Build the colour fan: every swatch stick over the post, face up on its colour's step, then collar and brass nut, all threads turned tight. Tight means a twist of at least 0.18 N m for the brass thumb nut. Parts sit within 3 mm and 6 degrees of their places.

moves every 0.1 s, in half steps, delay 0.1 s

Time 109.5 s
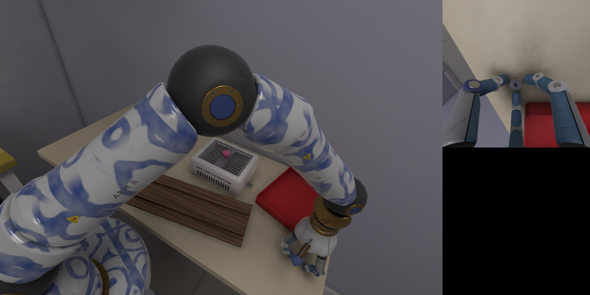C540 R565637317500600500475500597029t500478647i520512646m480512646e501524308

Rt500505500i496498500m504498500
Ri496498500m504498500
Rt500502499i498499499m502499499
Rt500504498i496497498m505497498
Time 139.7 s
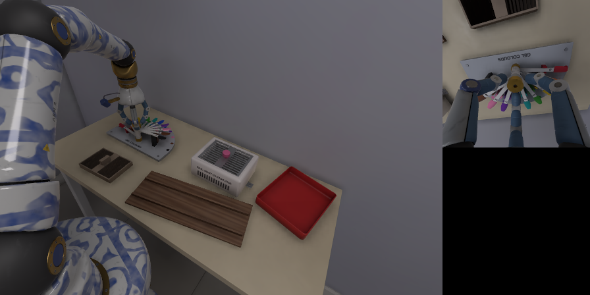C540 R430617424500600500456500590036t500474646i522513647m477513647e428525348

R500500500497388500500
R500500500499390498500e518498502
R500498500500390500500
R500498500500390500500
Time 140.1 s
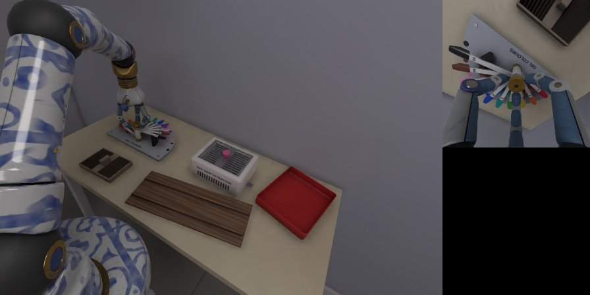C540 R431617424500600500405500532036t500474646i522513647m477513647e434524349

R500500500500390500500
R499500498500390500500
R500500497497390500500
R500500500497390500500e518504502
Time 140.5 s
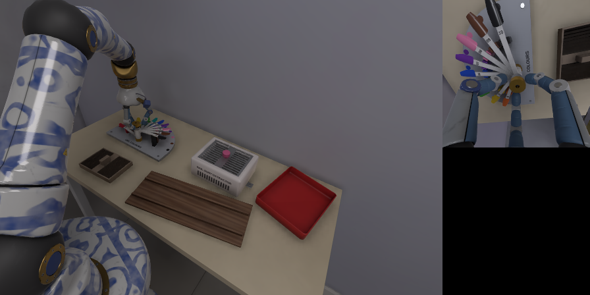C540 R430617424500600500411500454036t500474646i522513647m477513647e439524349

R500500500500390500500
R500500500500390500500m501500500
R500500500500392500500t500504500i496497500m505497500
R500502500497390500500
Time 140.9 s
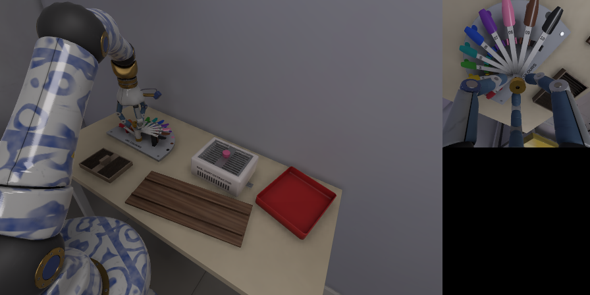C540 R430617424500600500470500405036t500474646i522513647m478513647e444525349

R500500497500416500500t500504500i496497500m505497499e537510503
R500498500500458500500t500504500i499500500m501500499
Rt500501500i498499499m503499499
Rt500502499i494497497m507496497
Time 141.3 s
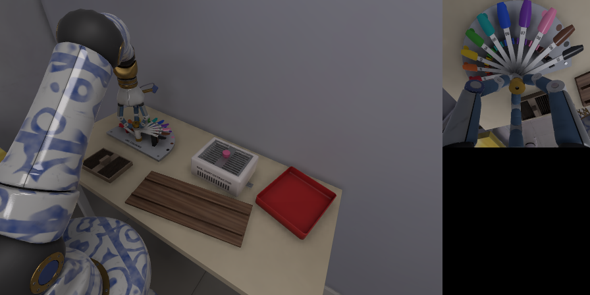C540 R430617424500600500518500402028t500479646i519511647m481511647e450526350

Rt500505497i490494495m511494495
Rt500506497i488493495m512493494
R501500502
R501498502500528500500
R501498502501572502500i489495495
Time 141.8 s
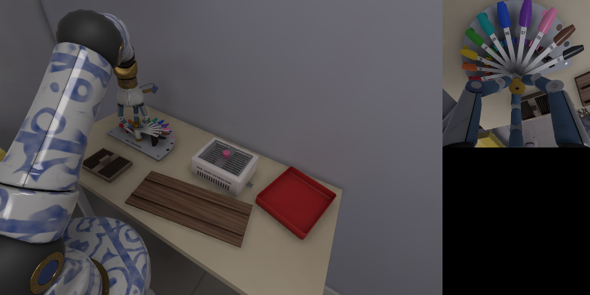C540 R430617424500600500516500401023t500482645i518509646m482510646e450527350

R501498502503602500500
R500498500502612499500
R498498501502612499500
R500498503501612502500
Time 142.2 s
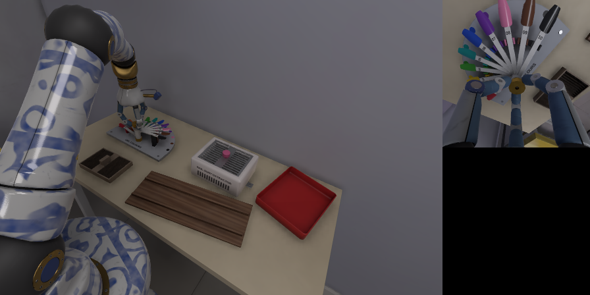C540 R431617424500600500449500414023t500482645i518509646m483510646e446525349

R500498503501612502500
R500498503500614500500i488496495
R498498501502612499500
R498498501503612500500i487497495
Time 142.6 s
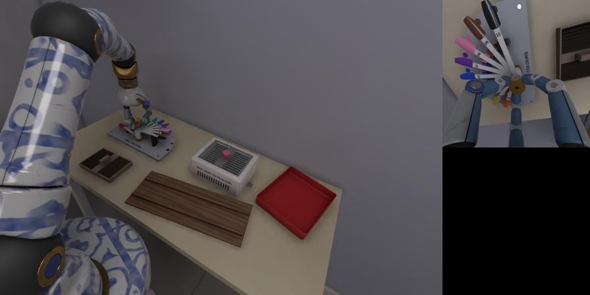C540 R431618424500600499403500476023t500481645i519509646m483509646e442525349

R500498503503612500500m510494496
R500498503500612500500m510495496e467500499
R500498503500612500500
R500498503503612500500
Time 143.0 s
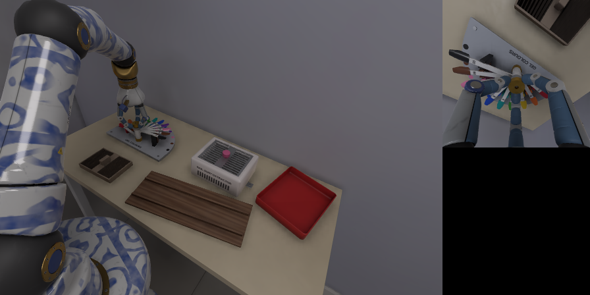C540 R431618424500600499414500552023t500481645i519508646m483509646e436524349

R500498503503614500500
R500498503503612500500
R500498503502612499500
R500496503502614499500
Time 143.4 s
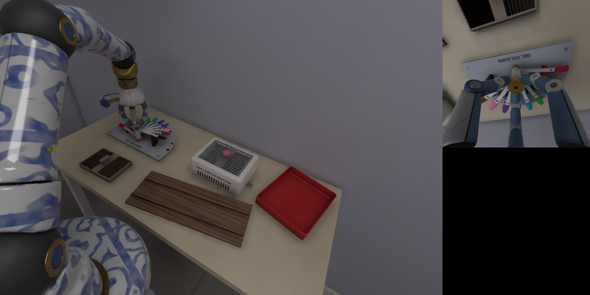C540 R431618424500600500477500597023t500480645i518508646m483508646e431524348

R501498504501612502500
R500498503501614502500t500506498i489499496e470508499
R500498503503614500500
R500496503502612499500
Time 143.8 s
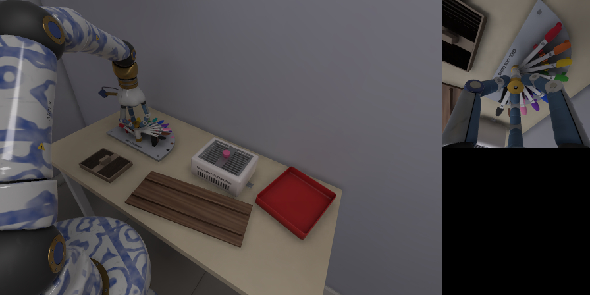C540 R431618424500600499554501584023t500480645i517508646m482508647e426525348

R501496502502612499500
R501498502503612500500
R501498502503612500500
R501498502501612502500i491497496m513497495
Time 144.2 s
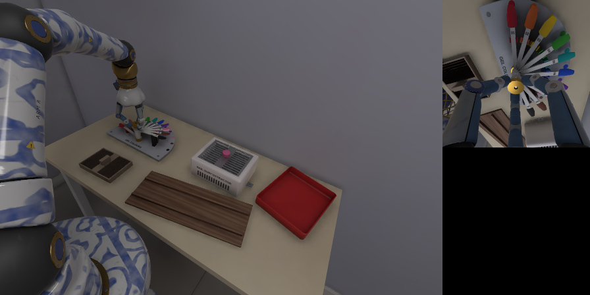C540 R431618424500600500598500521023t500480645i517509646m482508647e420527348

R500496503500610500500
R500496503502612499500e468516500
R501498502502612499500m513496494
R501498502502612499500m513495494
